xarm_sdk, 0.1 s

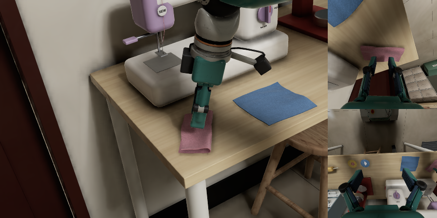R 550 24 989, 0 0 -100, 0 100 0, 96. L 668 388 796, 14 20 -97, -83 56 0, 31. Camera 134 689 1214, 77 -33 -54, -47 -87 -13
right.set_servo_cartesian([550.1, 24.4, 988.6, 180.0, -0.1, -180.0])
right.set_gripper_position(850)
left.set_servo_cartesian([668.4, 388.1, 795.9, -179.9, 13.9, -124.3])
left.set_gripper_position(279)

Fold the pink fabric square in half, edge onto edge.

right.set_servo_cartesian([550.0, 24.3, 988.7, 180.0, 0.0, -180.0])
left.set_servo_cartesian([669.9, 388.6, 778.9, -179.9, 12.4, -125.1])
